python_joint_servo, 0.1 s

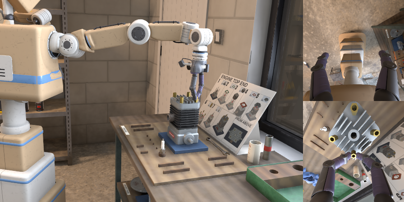R joints -10 110 -70 26 -50 80 70, 27 -816 234, 0 0 -100, 92 -39 0, 7, tips 0 -12 146, 0 12 147. L joints 117 -14 -91 91 -82 25 -73, 282 -30 212, 0 0 -100, 0 -100 0, 126, tips 0 75 146, 0 -74 147. Torso joints 492. Base. Camera -1159 -833 529, 95 16 -27, 18 -98 4
right.servo_j([-0.167, 1.923, -1.227, 0.458, -0.868, 1.399, 1.225])
right.gripper.move(0.007)
right.move_thumb(0.000, -0.012, 0.146)
right.move_index(0.000, 0.012, 0.147)
left.servo_j([2.045, -0.248, -1.584, 1.586, -1.430, 0.434, -1.278])
left.gripper.move(0.126)
left.move_thumb(0.000, 0.075, 0.146)
left.move_index(0.000, -0.074, 0.147)
torso.move(0.492)
base.move(0.000, 0.000, 0.000)

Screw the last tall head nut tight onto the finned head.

right.servo_j([-0.261, 1.879, -1.192, 0.357, -0.899, 1.472, 1.686])
right.gripper.move(0.000)
right.move_thumb(0.000, 0.001, 0.140)
right.move_index(0.000, -0.007, 0.138)
left.servo_j([2.045, -0.249, -1.584, 1.585, -1.431, 0.435, -1.278])
